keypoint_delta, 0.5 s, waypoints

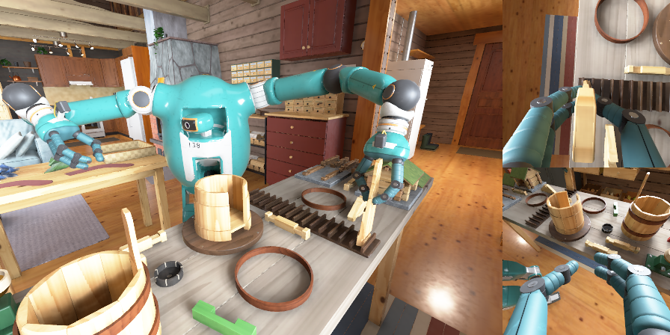R -411 156 564, 74 64 -21, -27 0 -96, 23, tips 0 -20 146, 12 19 147, -12 20 147. L 275 231 480, -26 93 -26, -71 0 71, 4, tips 0 11 144, 12 -10 146, -12 -10 146. Base. Camera 364, 0 31 95, 100 1 0

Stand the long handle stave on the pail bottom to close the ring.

R500500500501500504499500496t500500500i500501500m500500500 L472464509516500481515500494t500471483i500522489m500522489 B500500500
